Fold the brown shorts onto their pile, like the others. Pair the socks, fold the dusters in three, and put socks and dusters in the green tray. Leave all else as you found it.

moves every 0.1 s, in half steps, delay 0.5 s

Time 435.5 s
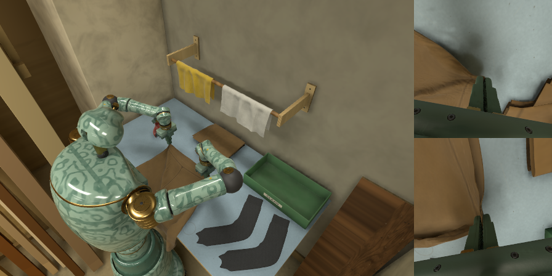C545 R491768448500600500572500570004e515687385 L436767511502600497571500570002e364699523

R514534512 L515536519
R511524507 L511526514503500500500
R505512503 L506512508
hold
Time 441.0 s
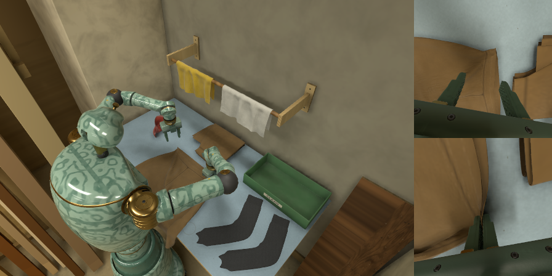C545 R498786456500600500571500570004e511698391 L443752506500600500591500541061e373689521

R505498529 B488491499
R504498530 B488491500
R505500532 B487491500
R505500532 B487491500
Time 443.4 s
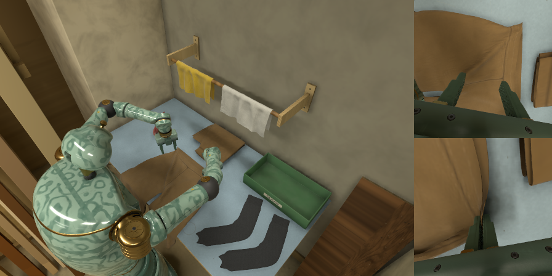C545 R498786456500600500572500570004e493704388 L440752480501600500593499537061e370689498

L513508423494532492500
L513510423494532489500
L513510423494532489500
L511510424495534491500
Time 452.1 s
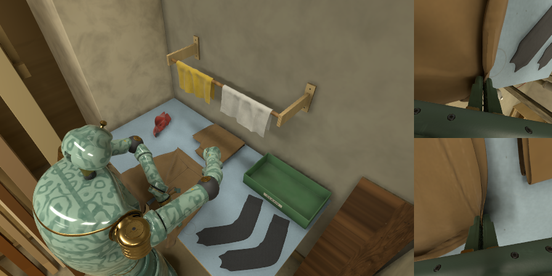C545 R498784456500600500576500566004e494703388 L459782389538583460559444441004e401726473

R486468508500532500500 L496446501504500512500
R485468510503532500500 L492448506503502513500
R484468512504530502500 L488450514503502513500
R481472515504530502500 L480452523504500512500
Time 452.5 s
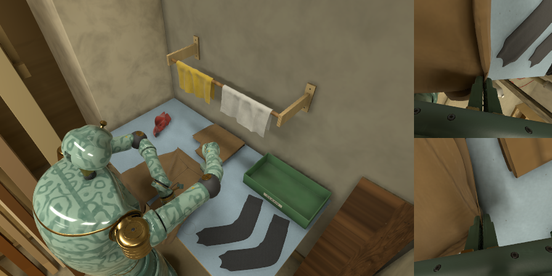C545 R496777456500600500587500550004e495699388 L461771388531587461562450440004e406719472

R478472517503530500500 L471454531504502512500
R478472520504530499500 L466456537504502512500
R476474522504530499500 L463458540504502512500e477470529
R476478522504530502500 L461462541504502512500
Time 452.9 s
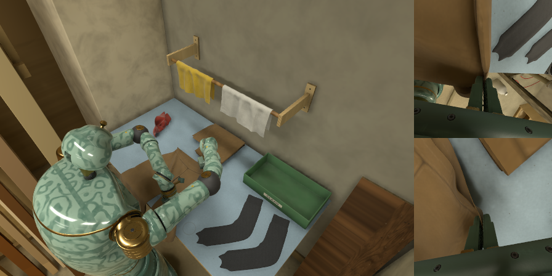C545 R493770458500600501596500528004e495695388 L459760389523590463566458438004e410709472

R476480522504530502500 L461466541503502510500
R476482522506530501500 L463470540505500509500
R475484523507528502500 L463474540505500509500
R473484524507528502500 L463476540503502508500
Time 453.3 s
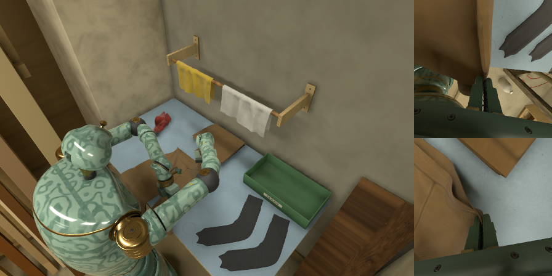C545 R489765462500600504600500506004e494693389 L453751397515593466569465436004e408700477

R474486526507526502500 L461478541503502508500
R473486527507526502500 L458478541503502508500
R474488526507526502500 L458480541502500506500
R474488526508528504500 L457482542502500506500
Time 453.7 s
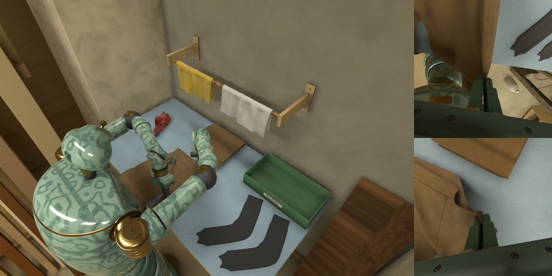C545 R484761467500600507599501484004e491691392 L445744405509594468570472435004e402695483

R473490527508528504500 L458484544503502508500
R473492527507526502500 L458488544503502508500
R473496527507526502500 L457492542503502508500
R473496527507526505500 L455496543504502505500
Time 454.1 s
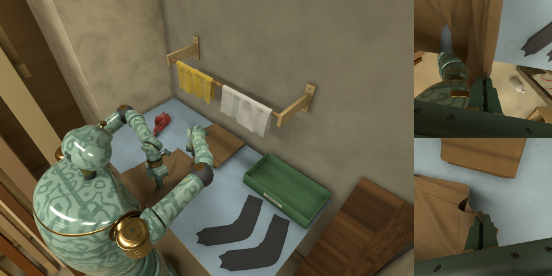C545 R478758472500599511593504465004e488691394 L437739414504595470571476433004e393690489

R473498527507526505500 L457498542505500503500
R473500527507526505500 L457500542505500503500
R473500527507526505500 L458502544504502505500
R473500527508526504500 L458504544504502505500
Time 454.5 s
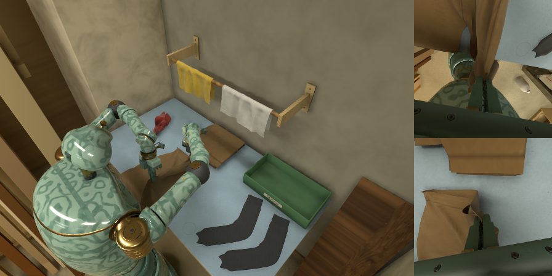C545 R472756479500599517583509445004e483691398 L427736425499596472571481432004e380686495

R474502526508524504500 L458504541505502503500
R479502522507520505500 L465504533505500503500
R486502514505514503500 L473504524
R493502508504508502500 L487502513
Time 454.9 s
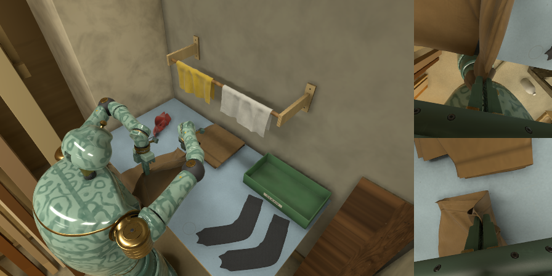C545 R467756484500598521572515432004e480693401 L419736433497597475571484432004e370685498

L497500502501500502500
R500498500500500500500
hold
hold
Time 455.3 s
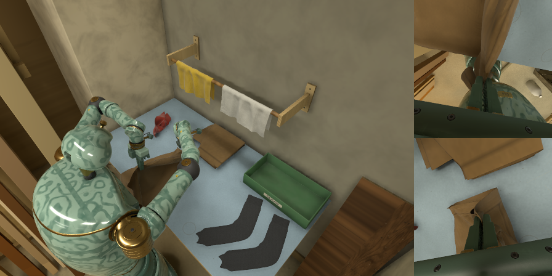C545 R462757489500597525559520422004e475694404 L411737441495597477571487431004e358684500

hold
hold
hold
hold
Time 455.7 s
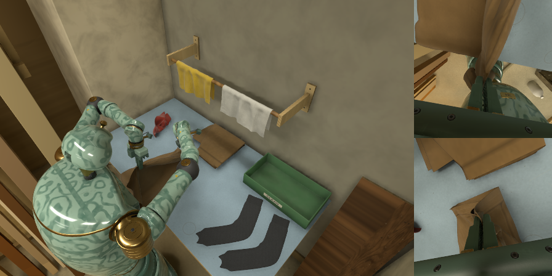C545 R461757490500597526558521421004e474695404 L410738442494597478571488431004e356684500

hold
hold
hold
hold
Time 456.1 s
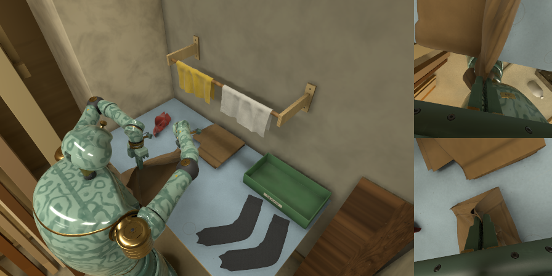C545 R461757490500597526558521421004e474695404 L410738442494597477571488431004e356684500

hold
hold
hold
hold
hold
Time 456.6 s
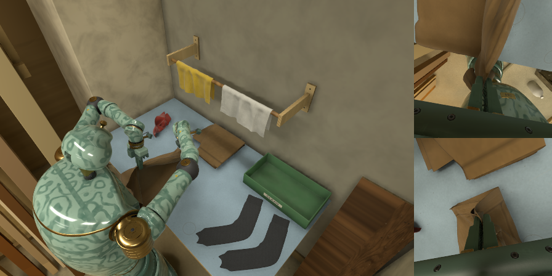C545 R461757490500597526558521421004e474695404 L410738442494597477571488431004e356684500

hold
hold
hold
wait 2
R503498498
